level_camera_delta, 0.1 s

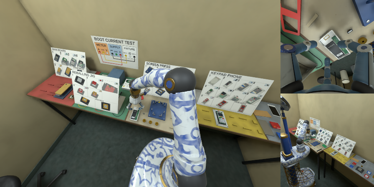R -40 672 419, -3 100 -1, 7 -1 -100, 60, tips 0 -38 140, 33 19 140, -33 19 140. Base. Camera 727, 0 77 64, 100 0 0

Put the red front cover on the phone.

R498501553499518502499t500500500i500500500m500500500 B500500500
